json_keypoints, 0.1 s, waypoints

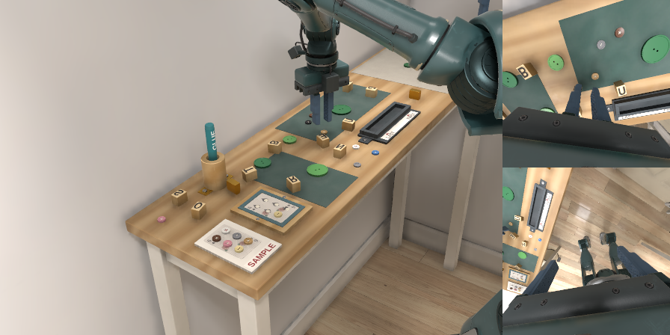R 347 63 1177, 0 0 -100, 0 -100 0, 110. L 433 413 935, -1 -1 -100, 40 -92 0, 19. Base. Camera -677 561 1508, 85 1 -53, -2 -100 -6
{"right": {"points": [346.7, 62.8, 1297.1, 346.8, 127.9, 1177.1, 346.8, -2.1, 1177.0]}, "left": {"points": [434.2, 414.0, 1054.6, 440.6, 395.3, 934.6, 425.2, 430.9, 934.5]}, "base": [0.0, 0.0, 0.000]}

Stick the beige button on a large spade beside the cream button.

{"right": {"points": [346.5, 62.9, 1297.2, 346.5, 128.0, 1177.2, 346.5, -2.0, 1177.1]}, "left": {"points": [451.9, 405.0, 1054.6, 457.7, 386.0, 934.7, 445.4, 422.8, 934.5]}, "base": [-0.2, 0.5, 0.000]}
